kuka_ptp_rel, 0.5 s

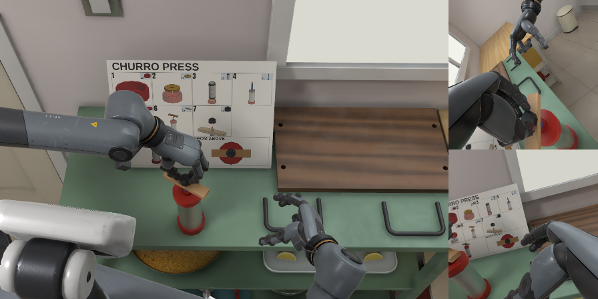R joints -8 75 -38 129 5 -13 109, 443 -148 202, 6 76 -65, 100 -9 -1, 88, tips 17 -5 123, 28 99 125, 6 99 125, -13 40 66. L joints 62 71 -75 128 81 -41 -7, 468 63 238, 1 1 -100, -25 97 1, 16, tips 17 -31 123, 25 -64 124, 6 -63 124, -13 -40 63. Torso joints 781. Base. Camera -59 -193 1223, 52 17 -84, 31 -95 0

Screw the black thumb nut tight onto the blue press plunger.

R: PTP_REL {A1 -0.19, A2 0.02, A3 0.14, A4 -0.02, A5 -0.05, A6 0.14, A7 0.01}
R: GRIP(88.2)
L: PTP_REL {A1 3.41, A2 -15.16, A3 6.95, A4 -22.01, A5 30.59, A6 -31.04, A7 -60.42}
L: GRIP(12.8)
